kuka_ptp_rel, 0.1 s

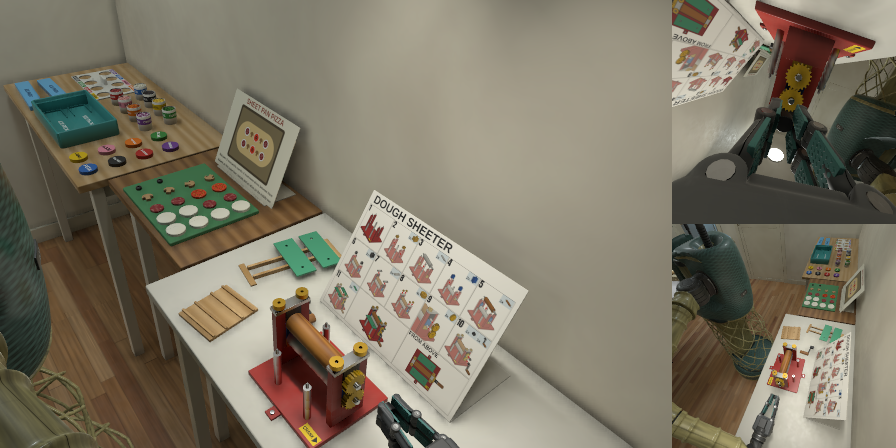R joints 88 65 57 76 9 -90 56, 684 -433 136, -15 99 0, -99 -15 0, 17. Torso joints 717. Base. Camera 342 -882 913, 36 73 -58, 91 -42 3

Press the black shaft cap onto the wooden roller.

PTP_REL {A1 0.00, A2 0.09, A3 -0.08, A4 2.00, A5 -0.03, A6 1.91, A7 -0.33}
GRIP(0.0)
